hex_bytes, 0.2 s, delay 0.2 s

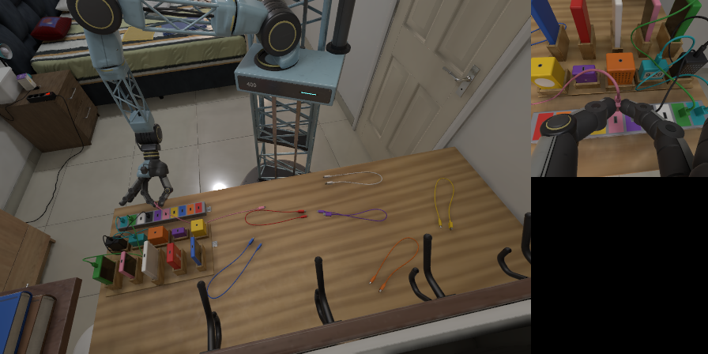R -487 891 527, 5 66 -75, -100 0 -7, 2, tips 0 -16 175, 30 124 158, 0 9 177, -30 126 156. Camera 1016, -3 81 58, 100 4 0

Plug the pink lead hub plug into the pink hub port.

7127EA89681F81B779FFF800800800800800800800800800800800800
